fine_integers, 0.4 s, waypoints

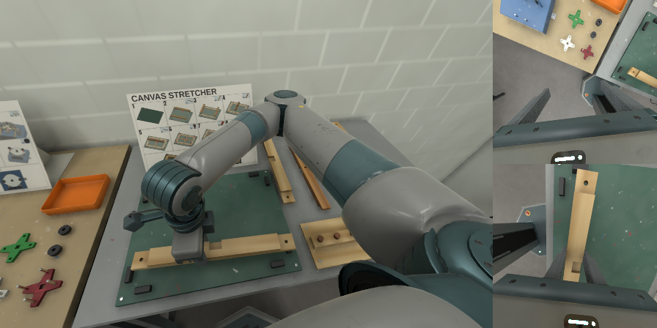R 338 -12 65, 0 -1 -100, 95 -31 0, 39. L 341 434 301, 0 0 -100, 28 -96 0, 128. Base. Head -25 46. Camera 128 -31 564, 63 -29 -72, -42 -91 0
33753,-1214,6549,25364,18414,-132,3938,34073,43407,30138,31060,4421,-59,12800,0,0,0,-4353,8012

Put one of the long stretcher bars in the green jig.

32529,899,4949,24881,19059,-147,2930,34058,43300,30166,31100,4428,-46,12800,20,51,1,-4347,8015
